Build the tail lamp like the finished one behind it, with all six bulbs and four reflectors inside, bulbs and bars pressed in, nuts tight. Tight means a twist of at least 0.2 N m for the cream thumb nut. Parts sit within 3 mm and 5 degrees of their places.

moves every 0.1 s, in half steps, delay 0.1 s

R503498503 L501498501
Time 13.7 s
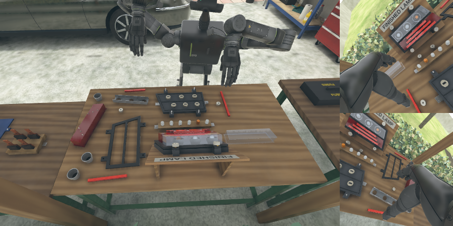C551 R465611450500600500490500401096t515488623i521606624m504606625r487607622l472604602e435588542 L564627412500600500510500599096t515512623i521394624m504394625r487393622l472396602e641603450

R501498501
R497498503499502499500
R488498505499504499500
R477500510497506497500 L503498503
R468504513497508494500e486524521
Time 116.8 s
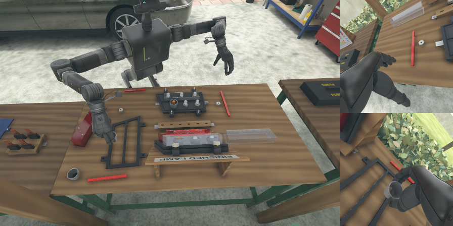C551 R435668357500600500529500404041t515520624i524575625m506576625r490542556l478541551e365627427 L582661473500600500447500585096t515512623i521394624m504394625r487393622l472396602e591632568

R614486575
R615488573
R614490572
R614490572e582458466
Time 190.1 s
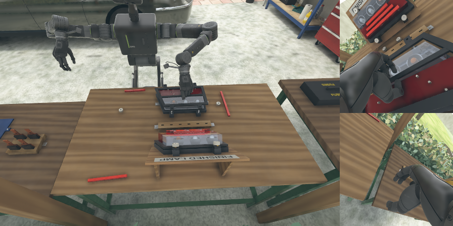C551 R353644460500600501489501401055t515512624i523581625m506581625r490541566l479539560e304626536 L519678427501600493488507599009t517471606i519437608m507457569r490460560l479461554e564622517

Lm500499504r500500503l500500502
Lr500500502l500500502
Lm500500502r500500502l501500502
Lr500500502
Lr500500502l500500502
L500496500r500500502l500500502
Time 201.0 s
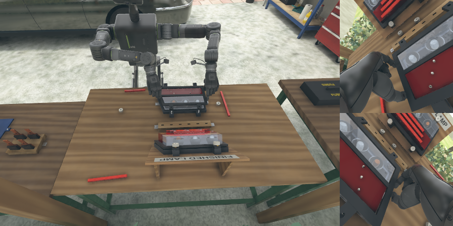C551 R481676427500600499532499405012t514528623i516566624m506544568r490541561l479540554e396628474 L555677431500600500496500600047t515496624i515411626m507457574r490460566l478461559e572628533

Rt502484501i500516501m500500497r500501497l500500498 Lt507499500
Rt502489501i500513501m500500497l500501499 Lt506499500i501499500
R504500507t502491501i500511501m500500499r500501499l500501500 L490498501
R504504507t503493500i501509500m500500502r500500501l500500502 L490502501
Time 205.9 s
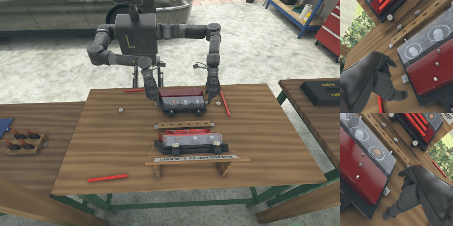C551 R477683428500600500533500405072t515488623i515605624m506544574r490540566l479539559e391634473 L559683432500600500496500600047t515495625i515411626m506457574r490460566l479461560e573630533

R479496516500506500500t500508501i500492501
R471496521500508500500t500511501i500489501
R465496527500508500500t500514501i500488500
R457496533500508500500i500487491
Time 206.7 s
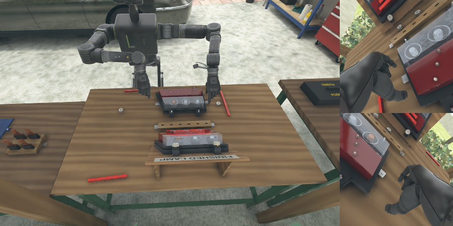C551 R461682440500600499523499403040t515505623i516577609m506544574r490540566l479539559e376632473 L559683432500600500496500600047t515495625i515411626m506457574r490460566l479461560e572630533

R437502549501510501500t500511484i501490499
R437504549500510500500t500510488i500495500
R438508548501510501500t501509494i501496500
R440512547501508501500t501510498i500497500e454502509
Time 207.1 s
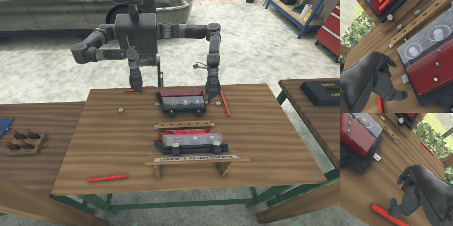C551 R449684449500600499516499401022t516519607i517568608m506544574r490540566l479539559e365633475 L559683431500600500496500600047t515495625i515411626m506457574r490460566l479461560e572630533

R446516544501508501500t501506499e460502509
R451520539500508500500t501509497i502490496m500500498r500500498l500500498e466506510
R460524531500508500500t500499500i500499500m499500500r500499500l500499500
R474528521t500502501i500502501m500500501
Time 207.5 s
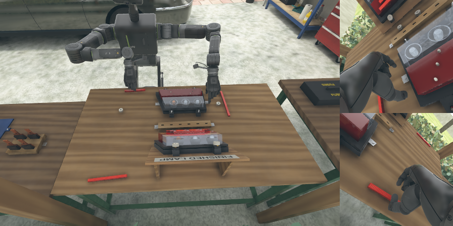C551 R440688457500600499510499401009t517528605i519561606m506543573r490540565l479539559e357634477 L559683432500600500496500600047t515495625i515411626m506457574r490460566l479461560e572630533

R484526512501502501500t500502500i500499500m500500501r500500501l500500501
R491516505t500502500i499502500
Ri499501500
Ri499503501
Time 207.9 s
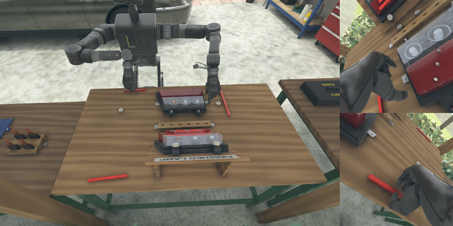C551 R438692458499600500509500400010t517529606i518564607m506543574r490540566l479539560e356636477 L559683431500600500496500600047t515495625i515411626m506457574r490460566l479461560e572630533

hold
hold
R500510503500502497500
R498520504
R498526504
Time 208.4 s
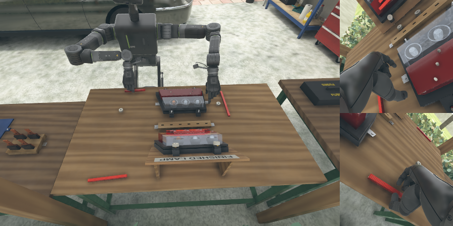C551 R438694459500600500508500400011t517528606i517565608m506543574r490540566l479539560e356638477 L559683432500600500496500600047t515495625i515411626m506457574r490460566l479461560e572630533

R499520501
R499512501
hold
hold
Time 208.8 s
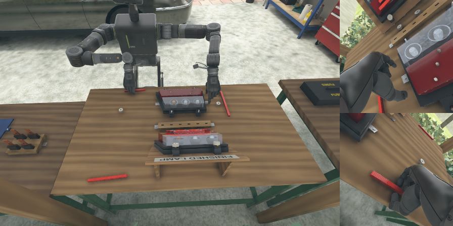C551 R438697459500600500508500400011t517528606i517565607m506543574r490540566l479539560e356640477 L559683432500600500496500600047t515495625i515411626m506457574r490460566l479461560e572630533

R499500501t500502500i500498500
Rt500505500i500495500
hold
Ri500496500
Ri500496500
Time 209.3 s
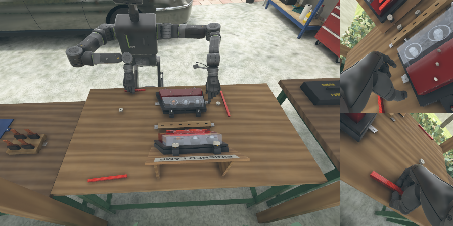C551 R438697459501600500508500400004t517533606i518561607m506543574r490540566l479539560e356640477 L559683431500600500496500600047t515495625i515411626m506457574r490460566l479461560e572630533

Rt500501500i500496500
Rt500502500i500496501
Rt500503500i500500501
Rt500501499i500499499
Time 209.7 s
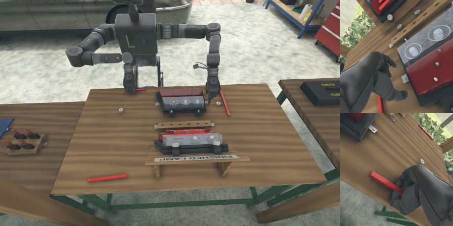C551 R438697458501600500508500400002t517534607i518558608m506543574r490540566l479539560e356640477 L559683432500600500496500600047t515495625i515411626m506457574r490460566l479461560e572630533

Rt501504497i501496497m500500497r500500497l500500498
Rt501506496i501493496l501500497 L499494501
R499492501m500500497r500500497 L499484501
R497486503i501493497m500500497r500500497l501501497 L499474501
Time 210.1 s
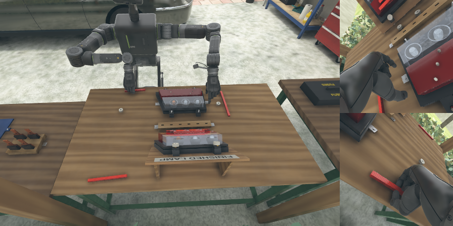C551 R438697459500600500508500400001t517535605i518558607m506543571r490540563l479539557e356640477 L559683431500600500496500600047t515495625i515411626m506457574r490460566l479461560e572630533

R499478501t501506497m500500497r500500497 L497466503
R499476501t501507497m500500497r500500497l500500498 L497466503
R506472497500506500500i501493497m500500497r500500497l500500498e514480495 L497476503
R515466492500514500500e527476491 L499490501
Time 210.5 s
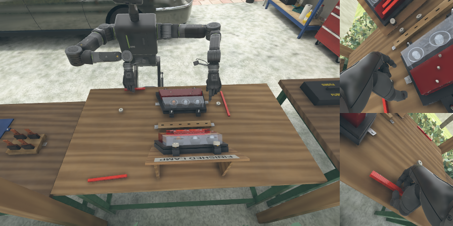C551 R438692458500600500507500400001t518535606i518558607m506544568r490540560l479540554e357637477 L559677432500600500496500600047t515495625i515411626m506457574r490460566l479461560e572629533

R520452487500518500500m500500497r500501497l500501498e539472489
R525436486500522500500e544468489 Le497492497
R525428486500524500500m500500497l500501498e549464491
R525424486500524500500e550458495
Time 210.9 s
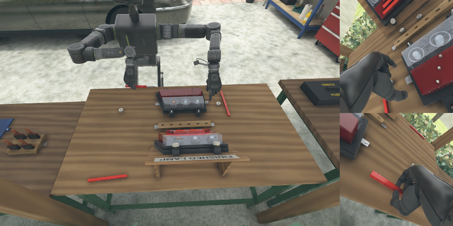C551 R443681455500600500493500400001t518534606i518558607m506544565r491541557l479541552e365631475 L559677431500600500496500600047t515495625i515411626m506457574r490460566l479461560e572628533

R522438488500522500500m500501498r499501499l500501499e544460498
R517452489500520500500e538460500
R509476495e523474501
Rm500501500r500502499
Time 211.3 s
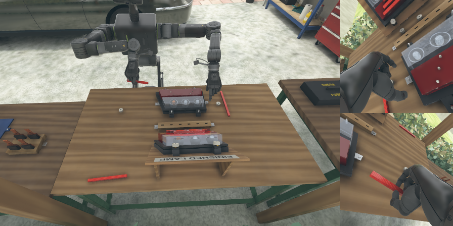C551 R447672453500600500480501402002t518534606i518558607m506545563r490542556l478542551e372624475 L559677431500600500496500600047t515495625i515411626m506457574r490460566l479461560e572627533

R499498501
R499498501499500499500
hold
hold
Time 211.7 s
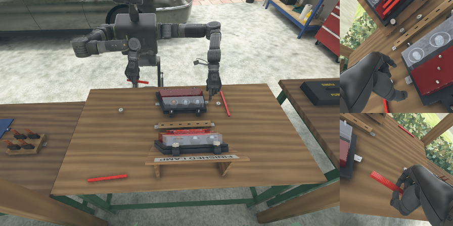C551 R447672453501600500480500402002t518534606i518558607m506545563r490543556l478542551e372623475 L559677431500600500496500600047t515495625i515411626m506457574r490460566l479461560e572627533

B502500503
B507498513
B515496528
B522494543
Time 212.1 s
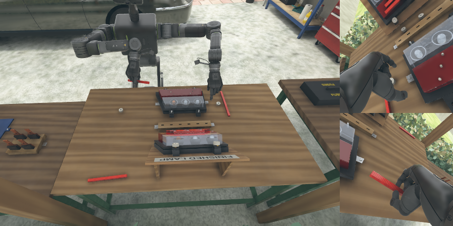C551 R451671451501600500483500401002t518534606i518558607m506545563r490543556l478542551e375624469 L563677434500600500492500600047t515495625i515411626m506457574r490460566l479461560e573627535

B529493556
B534491565
R499496501 B538491572
B540491575
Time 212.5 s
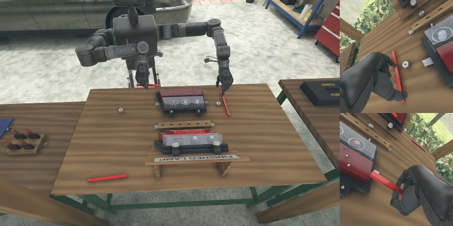C551 R470672441501600500501500400002t518534606i518558607m506545563r490543556l478542551e392624446 L583677444500600500475500597047t515495625i515411626m506457574r490460566l479461560e574627546

B540491577
B539491574
R497498503 B535492567
B530493558
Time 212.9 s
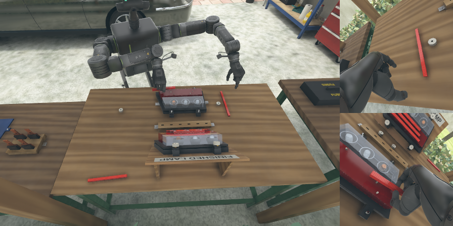C551 R494672434501600500522500403002t518534606i518558607m506545563r490543556l478542551e417623423 L604677461500600500455500589047t515495625i515411626m506457574r490460566l479461560e574627559

B524494548
B517495533
B510497518
hold
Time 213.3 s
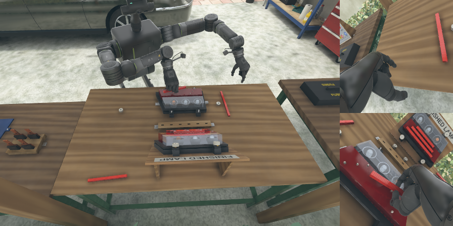C551 R506672433500600500533500405002t518534606i518558607m506545563r490543556l478542551e431623413 L614677471500600500446500584047t515495625i515411626m506457574r490460566l479461560e573627566

hold
hold
hold
hold
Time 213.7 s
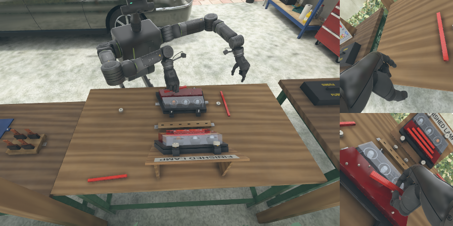C551 R506671433501600500533500405002t518534606i518558607m506545563r490543556l478542551e431623413 L613677472500600500446500584047t515495625i515411626m506457574r490460566l479461560e573627566

hold
hold
hold
R520502501500516500500e530480518
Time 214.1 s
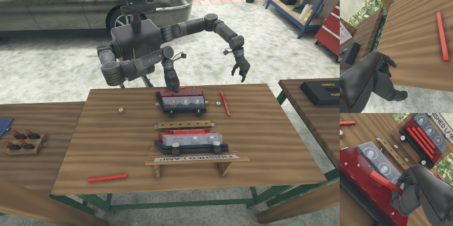C551 R506672433501600500533500405002t518534606i518558607m506545563r490543556l478542551e431623413 L613677471500600500446500584047t515495625i515411626m506457574r490460566l479461560e573627566

R543508499500532500500e558476534
R555514501500542500500e577482546
R550518501500540500500e569486546
R528512501499528499500i501492496e548488535
